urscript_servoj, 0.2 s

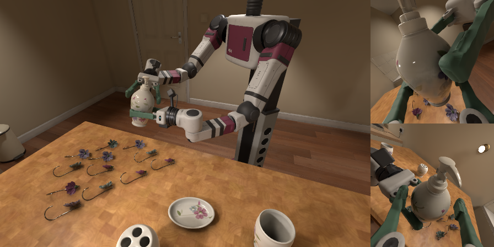R joints 46 -5 58 -113 55 -83, 592 111 215, 41 88 -23, 90 -34 28, 100. L joints 24 13 66 -75 40 -108, 613 126 167, 74 -67 1, -64 -71 -29, 81. Torso joints 844. Camera 662 744 500, -29 -78 -56, -93 37 -4
servoj([0.7972, -0.0792, 1.0052, -1.9716, 0.9547, -1.4531]) # right
rq_move(0) # right
servoj([0.4246, 0.2230, 1.1479, -1.3160, 0.7036, -1.8895]) # left
rq_move(48) # left
set_torso([0.844])

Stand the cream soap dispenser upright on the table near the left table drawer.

servoj([0.7257, -0.0204, 1.1759, -1.9782, 1.0409, -1.3642]) # right
servoj([0.4227, 0.2225, 1.1565, -1.3228, 0.7017, -1.8815]) # left
rq_move(71) # left
